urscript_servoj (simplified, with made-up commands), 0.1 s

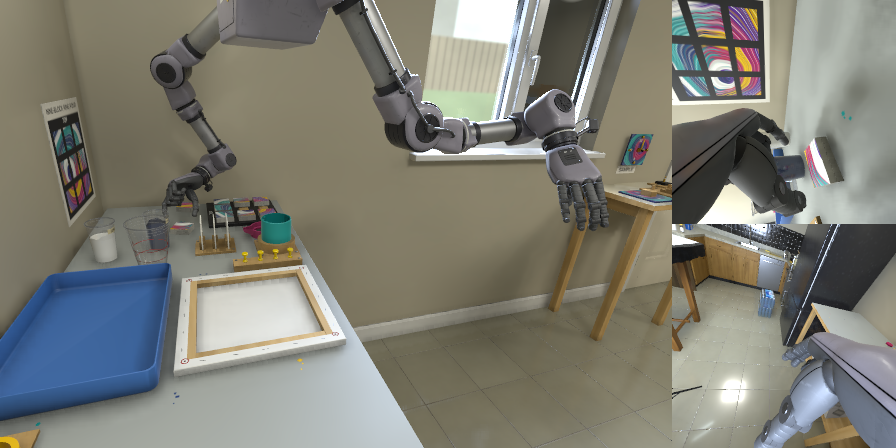R joints 29 2 67 -36 -97 119, 557 -412 251, 28 -10 -95, -47 -88 -5, 96, tips 15 -12 123, 26 105 124, 5 106 125, -16 106 122, -40 102 103. L joints -54 26 85 63 -90 139, -212 308 61, -8 -78 -62, 99 -2 -10, 44, tips 15 -6 124, 24 -87 126, 5 -43 74, -11 -40 66, -27 -38 59. Torso joints 782. Base. Camera -204 -852 474, 39 84 -37, 92 -39 6
right: servoj([0.5082, 0.0436, 1.1629, -0.6251, -1.6991, 2.0747])
right: rq_move(0)
right: set_thumb([0.015, -0.012, 0.123])
right: set_index([0.026, 0.105, 0.124])
right: set_middle([0.005, 0.106, 0.125])
right: set_ring([-0.016, 0.106, 0.122])
right: set_little([-0.040, 0.102, 0.103])
left: servoj([-0.9424, 0.4509, 1.4772, 1.1061, -1.5722, 2.4240])
left: rq_move(138)
left: set_thumb([0.015, -0.006, 0.124])
left: set_index([0.024, -0.087, 0.126])
left: set_middle([0.005, -0.043, 0.074])
left: set_ring([-0.011, -0.040, 0.066])
left: set_little([-0.027, -0.038, 0.059])
set_torso([0.782])
set_base([0.000, 0.000, 0.0000])

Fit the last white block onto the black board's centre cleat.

right: servoj([0.5091, 0.0443, 1.1624, -0.6250, -1.6991, 2.0743])
left: servoj([-0.9135, 0.4330, 1.4397, 1.0854, -1.5765, 2.4078])
left: rq_move(137)
left: set_middle([0.005, -0.044, 0.074])
set_base([0.000, 0.000, -0.0004])
